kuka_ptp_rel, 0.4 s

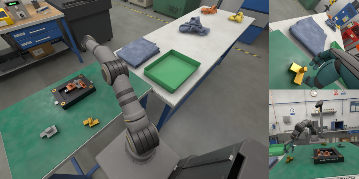R joints 19 51 12 51 -47 78 93, 584 -228 77, -1 0 -100, -7 -100 0, 28, tips 13 19 105, 20 60 105, 5 59 105. Torso joints 484. Base. Camera -6 105 599, 44 -43 -79, -70 -71 0

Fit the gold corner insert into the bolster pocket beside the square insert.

PTP_REL {A1 0.50, A2 1.35, A3 -0.51, A4 -1.04, A5 0.17, A6 -0.91, A7 -0.58}
